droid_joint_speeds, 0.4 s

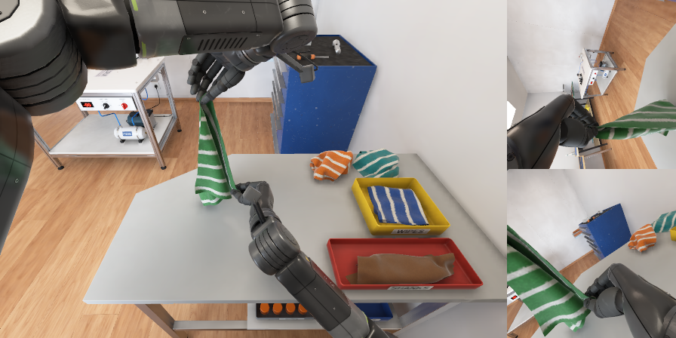R joints 22 7 -46 116 -23 -66 114, 496 44 131, 56 72 -41, 79 -62 0, 0, tips 14 39 125, 20 50 125, 3 47 126, -12 47 122, -28 49 109. L joints 126 0 -112 67 78 -109 52, 544 99 364, -18 67 -72, -96 -26 0, 0, tips 14 -45 123, 20 -53 126, 5 -48 126, -13 -47 121, -27 -49 109. Torso joints 278. Base. Head 0 40. Camera 103 0 573, 73 0 -68, 0 -100 0

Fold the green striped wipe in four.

[0.28, 0.28, -0.02, 0.26, 0.55, -0.37, -0.21, 1.00, 0.000, 0.000, 0.000, 0.000, 0.000, 0.000, 0.000, 0.000, 0.000, 0.000, 0.000, 0.000, 0.000, 0.000, 0.000, 0.08, 0.28, 0.13, 0.41, 0.05, 0.08, 0.18, 1.00, 0.000, 0.000, 0.000, 0.000, 0.000, 0.000, 0.000, 0.000, 0.000, 0.000, 0.000, 0.000, 0.000, 0.000, 0.000, 0.001, 0.000, 0.000, 0.000, 0.00, 0.00]
